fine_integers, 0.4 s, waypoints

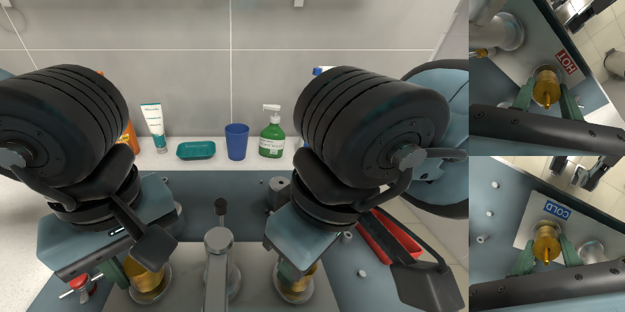R 349 -86 91, 0 1 -100, -61 79 1, 40. L 348 124 92, 0 -1 -100, -62 78 0, 41. Base. Camera 220 0 361, 82 0 -58, 0 -100 0
34934,-8571,9069,-10200,29673,143,4041,34770,12371,9199,10284,-29627,84,4074,0,0,0

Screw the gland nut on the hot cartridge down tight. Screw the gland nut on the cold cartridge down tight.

34938,-8570,9069,1127,31420,132,3132,34864,12368,9196,-1039,-31408,52,3123,4,-2,-1
